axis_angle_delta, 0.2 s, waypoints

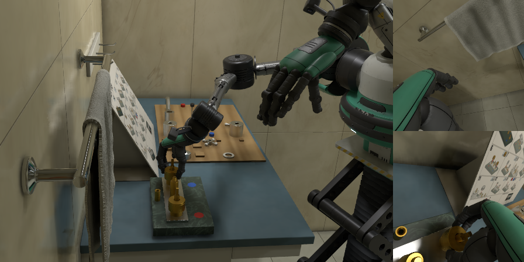R 596 -215 73, -1 0 -100, 36 -93 0, 35, tips 15 22 124, 24 71 125, 5 71 125, -10 43 56, -22 42 51. L 561 206 402, 0 0 -100, -100 0 0, 96, tips 15 12 123, 21 -106 124, 4 -106 125, -13 -107 122, -28 -104 102. Base. Camera 1053 780 669, -43 -81 -39, -89 45 5

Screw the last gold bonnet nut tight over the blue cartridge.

right position: 0.0 -0.1 0.1; rotation: -0.38 0.12 0.92 0.3; gripper: 2.0; thumb: 0.1 0.7 -0.1; index: -0.1 -0.5 -0.1; middle: 0.0 -0.3 -0.1; ring: 0.0 -0.1 0.0; little: 0.0 0.0 0.0
left position: -0.1 0.0 0.0
base: 0.0 0.0 0.0
